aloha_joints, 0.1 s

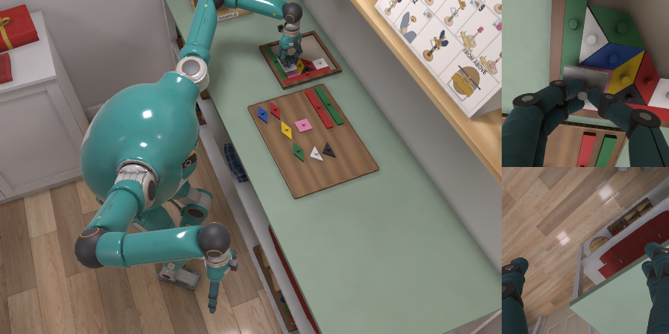R joints 37 124 8 91 -56 104 106, 407 -452 247, 0 0 -100, 0 100 0, 126, tips 0 -75 146, 12 74 147, -12 74 147. L joints 112 124 -89 105 -74 85 47, 366 550 72, 0 0 -100, 73 68 0, 3, tips 0 11 145, 12 -10 146, -12 -8 146. Torso joints 374. Base. Camera 620 -884 1443, -16 54 -82, 96 26 -1
[1.951, 2.169, -1.557, 1.827, -1.293, 1.479, 0.825, 0.02, 0.000, 0.011, 0.145, 0.012, -0.010, 0.146, -0.012, -0.008, 0.146, 0.642, 2.170, 0.133, 1.597, -0.983, 1.807, 1.847, 1.00, 0.000, -0.075, 0.146, 0.012, 0.074, 0.147, -0.012, 0.074, 0.147, 0.374, 0.000, 0.000, 0.000]

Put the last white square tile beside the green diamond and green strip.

[1.916, 2.227, -1.574, 1.742, -1.281, 1.470, 0.673, 0.01, 0.000, 0.010, 0.144, 0.012, -0.009, 0.146, -0.012, -0.008, 0.146, 0.641, 2.171, 0.134, 1.597, -0.983, 1.806, 1.847, 1.00, 0.000, -0.075, 0.146, 0.012, 0.074, 0.147, -0.012, 0.074, 0.147, 0.374, 0.000, 0.000, 0.000]
